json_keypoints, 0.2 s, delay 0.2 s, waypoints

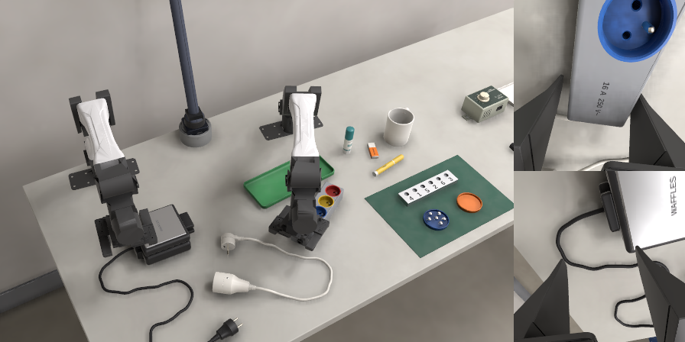R 398 -296 121, -5 -1 -100, 1 100 -1, 75. L 482 153 23, 4 -4 -100, 78 63 1, 75. Camera 1353 -343 1288, -64 26 -72, 36 93 2
{"right": {"points": [404.0, -294.8, 240.5, 397.3, -343.4, 121.1, 398.5, -248.4, 120.2]}, "left": {"points": [476.8, 158.1, 142.7, 519.0, 183.3, 23.4, 445.1, 123.6, 22.5]}}

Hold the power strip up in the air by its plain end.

{"left": {"points": [478.1, 157.6, 138.9, 509.0, 174.5, 19.3, 456.3, 132.0, 18.8]}}
